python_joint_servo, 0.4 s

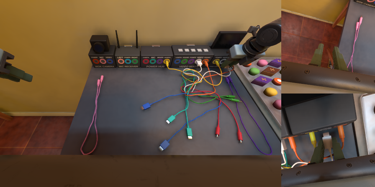R joints 131 58 -112 85 89 -61 28, 623 -420 56, 34 0 -94, 0 -100 0, 21. L joints 151 79 -102 132 -88 89 -127, 419 348 186, 35 0 -94, 1 -100 0, 25. Torso joints 388. Base. Head 0 55. Camera 193 0 430, 57 0 -82, 0 -100 0
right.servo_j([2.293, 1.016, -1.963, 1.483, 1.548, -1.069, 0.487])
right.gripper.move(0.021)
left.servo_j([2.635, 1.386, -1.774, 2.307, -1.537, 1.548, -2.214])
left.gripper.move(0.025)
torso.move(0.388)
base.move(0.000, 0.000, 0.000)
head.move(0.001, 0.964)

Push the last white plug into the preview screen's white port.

right.servo_j([2.290, 1.010, -1.963, 1.479, 1.535, -1.061, 0.490])
right.gripper.move(0.000)
head.move(0.001, 0.963)
